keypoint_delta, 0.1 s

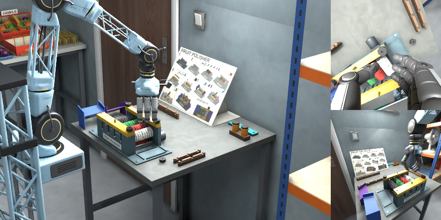R -77 946 2116, -1 100 1, 1 1 -100, 33, tips 0 -29 176, 30 27 178, 0 27 178, -30 27 178. Base. Camera 1104, 0 40 92, 100 0 0

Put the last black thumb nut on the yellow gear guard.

R528507441509501493495500503t500500500i500500500m500500500r500500500 B500500500
